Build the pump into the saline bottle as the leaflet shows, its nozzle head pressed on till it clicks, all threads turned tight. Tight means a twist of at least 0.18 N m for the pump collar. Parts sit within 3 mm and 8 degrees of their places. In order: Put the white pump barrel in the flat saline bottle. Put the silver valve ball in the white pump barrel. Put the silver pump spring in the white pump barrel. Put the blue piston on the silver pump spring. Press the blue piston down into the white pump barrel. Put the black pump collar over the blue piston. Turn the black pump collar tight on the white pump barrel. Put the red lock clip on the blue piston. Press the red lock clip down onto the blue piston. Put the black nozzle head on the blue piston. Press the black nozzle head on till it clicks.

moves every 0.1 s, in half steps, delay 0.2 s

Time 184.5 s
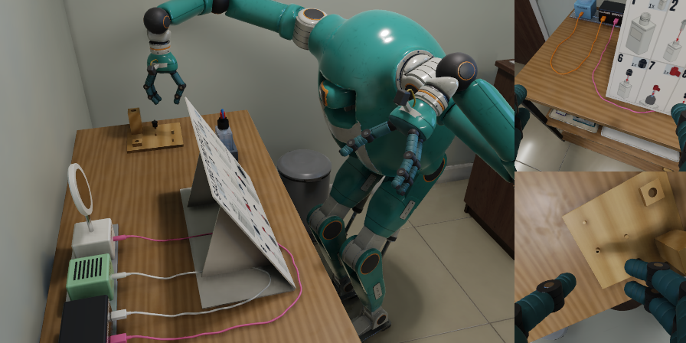C534 R426657587500600500404500526044t500469645i512530646m488530647e464598651 L551624439432561458450503587126t500575645i512426647m488426647e640644454

R463534526500584500500
R471536521500578500500e498508496
R477536517500570500500e498504498
R484526509498552500500
R492518506500532500500
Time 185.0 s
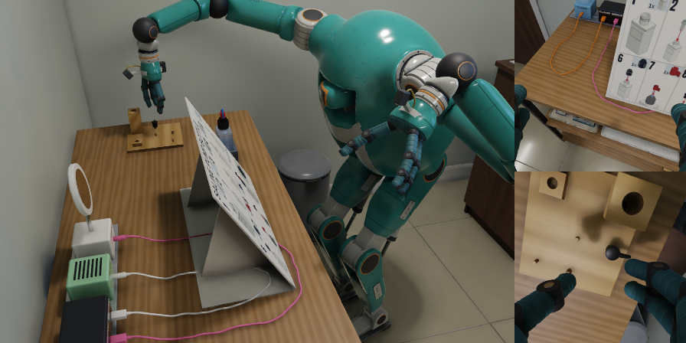C534 R416666594501600500451500587044t500469645i512530646m488530647e463602651 L550624439432561458450503587126t500575645i512426647m488426647e640644454

R498510502500516500500
hold
R500500500
hold
R500502502t500504500i500496500m500495500
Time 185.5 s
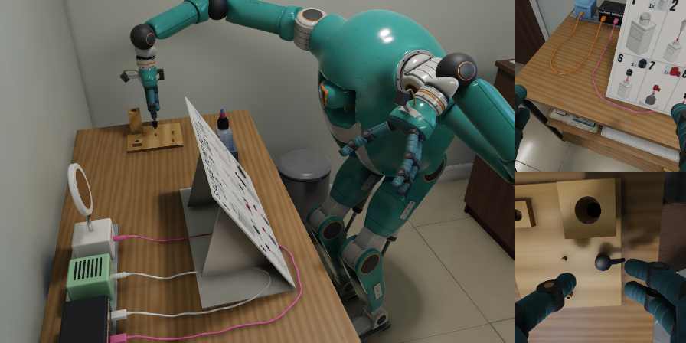C534 R413670595501600500478501598044t500469645i512530646m488530647e463603651 L550624439432561458450503587126t500575645i512426647m488426647e640644455

R498510502496500500500t500505500i500495500
R496520502494500498500m500495500
R496530502492500498500t500505500i500495500m500495500
R496534500492500498500t500505500i500496500m500495500
R496528500t500505500i500496500m500495500
R498518498498500500500t500505500i500496500m500495500
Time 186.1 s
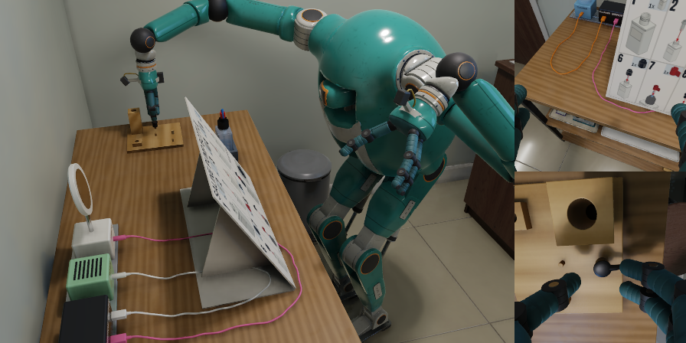C534 R413674596502600496478505597034t500474645i512525646m488525647e463605652 L551624439432561458450503587126t500575645i512426647m488426647e640644455

R500510500t500505500i500496500m500495500
Rt500505500i500496500m500495500
Rt500505500i500496500m500495500
Rt500505500i500496500m500495500
Rt500505500i500496500m500495500
